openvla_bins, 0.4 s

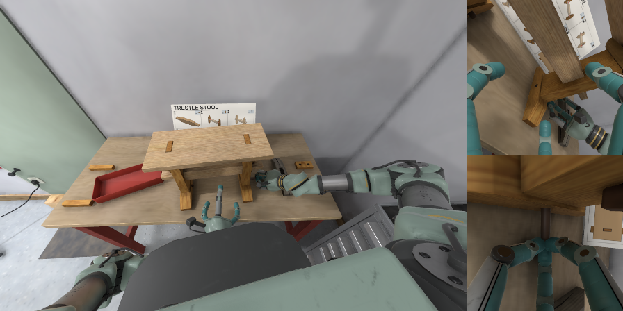R 123 111 767, -49 3 87, 35 -91 22, 0, tips 0 -9 147, 7 4 147, -6 3 148. L -45 165 577, 3 -59 81, 0 -81 -59, 108, tips 0 62 147, 54 -31 146, -54 -31 147. Base. Camera 669, 0 -67 -75

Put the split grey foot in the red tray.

113 129 126 128 128 128 25 128 140 120 112 119 116 144 119 115 128 128 128 128 128 128 194 128 128 128 128 128 128 128 128 128 128 128 128
